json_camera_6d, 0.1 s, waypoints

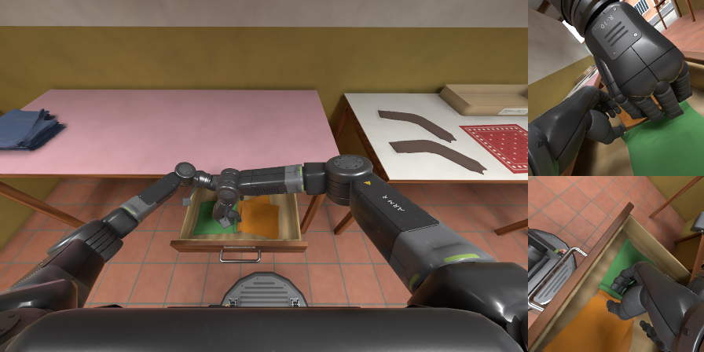R -111 169 664, 41 55 73, -91 25 33, 21, tips 15 29 124, 21 65 126, 4 65 126, -13 65 122, -28 67 109. L -110 89 727, 40 55 73, -92 24 32, 21, tips 15 -29 124, 21 -65 125, 4 -65 125, -13 -65 121, -28 -67 109. Base. Head 0 52. Camera 1413, 0 -61 -80
{"right": {"position": [-0.111, 0.169, 0.664], "rotation": [0.002, 0.797, -0.605, -0.912, 0.250, 0.326], "gripper": 0.021, "thumb": [0.015, 0.029, 0.124], "index": [0.021, 0.065, 0.126], "middle": [0.004, 0.065, 0.126], "ring": [-0.013, 0.065, 0.122], "little": [-0.028, 0.067, 0.109]}, "left": {"position": [-0.110, 0.089, 0.727], "rotation": [0.001, 0.799, -0.601, -0.915, 0.243, 0.321], "gripper": 0.021, "thumb": [0.015, -0.029, 0.124], "index": [0.021, -0.065, 0.125], "middle": [0.004, -0.065, 0.125], "ring": [-0.013, -0.065, 0.121], "little": [-0.028, -0.067, 0.109]}, "base": [0.000, 0.000, 0.000], "head": [0.000, 0.901]}

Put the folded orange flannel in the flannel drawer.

{"right": {"position": [-0.117, 0.156, 0.646], "rotation": [0.001, 0.798, -0.603, -0.918, 0.240, 0.316], "gripper": 0.021, "thumb": [0.015, 0.028, 0.124], "index": [0.021, 0.065, 0.126], "middle": [0.004, 0.065, 0.126], "ring": [-0.013, 0.065, 0.122], "little": [-0.028, 0.068, 0.109]}, "left": {"position": [-0.116, 0.075, 0.708], "rotation": [0.000, 0.796, -0.605, -0.921, 0.236, 0.310], "gripper": 0.021, "thumb": [0.015, -0.029, 0.124], "index": [0.021, -0.065, 0.125], "middle": [0.004, -0.065, 0.125], "ring": [-0.013, -0.065, 0.121], "little": [-0.028, -0.068, 0.110]}, "base": [0.000, 0.000, 0.000], "head": [0.002, 0.900]}
